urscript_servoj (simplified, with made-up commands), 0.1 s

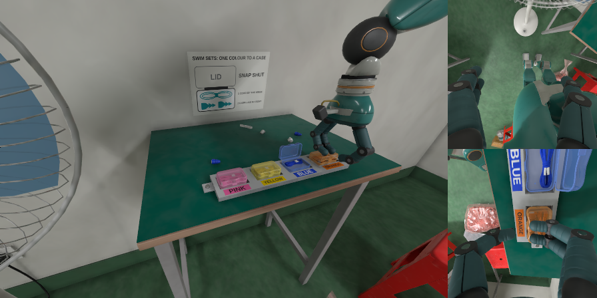R joints 87 117 -119 125 89 -51 48, 211 -478 30, -10 4 -99, 89 -45 -10, 21, tips 0 -19 129, 12 18 130, -12 18 130. L joints 152 79 -109 138 -49 76 -15, 259 169 317, 0 0 -100, 0 -100 0, 126, tips 0 75 145, 12 -74 147, -12 -74 147. Torso joints 472. Base. Head -45 31. Camera 171 -64 247, 61 -61 -51, -71 -71 0
right: servoj([1.5244, 2.0390, -2.0777, 2.1849, 1.5490, -0.8893, 0.8341])
right: rq_move(213)
right: set_thumb([0.000, -0.019, 0.129])
right: set_index([0.012, 0.018, 0.130])
right: set_middle([-0.012, 0.018, 0.130])
left: servoj([2.6596, 1.3857, -1.8980, 2.4038, -0.8626, 1.3246, -0.2590])
left: rq_move(0)
left: set_thumb([0.000, 0.075, 0.145])
left: set_index([0.012, -0.074, 0.147])
left: set_middle([-0.012, -0.074, 0.147])
set_torso([0.472])
set_base([0.000, 0.000, 0.0000])
set_head([-0.7859, 0.5397])

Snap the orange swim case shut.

right: servoj([1.5210, 2.0331, -2.0807, 2.1819, 1.5466, -0.8820, 0.8369])
right: set_thumb([0.000, -0.020, 0.130])
right: set_index([0.012, 0.018, 0.131])
right: set_middle([-0.012, 0.018, 0.131])
set_base([0.000, 0.000, 0.0002])
